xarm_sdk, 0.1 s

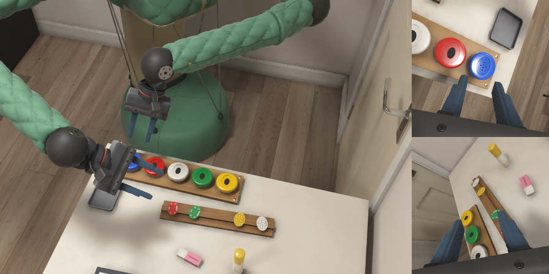R 809 -553 175, 53 63 -56, 36 -77 -53, 50. L 615 -480 105, 11 -43 -90, -64 -72 26, 36. Camera 1370 -812 1101, -51 37 -78, 58 81 1
right.set_servo_cartesian([808.6, -553.2, 174.6, -136.7, -39.9, -5.9])
right.set_gripper_position(386)
left.set_servo_cartesian([615.4, -480.3, 105.5, 163.8, -20.8, -35.7])
left.set_gripper_position(279)

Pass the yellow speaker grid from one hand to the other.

right.set_servo_cartesian([838.9, -513.9, 164.1, -145.0, -40.4, 2.5])
left.set_servo_cartesian([616.5, -457.7, 117.4, 156.0, -16.8, -29.2])
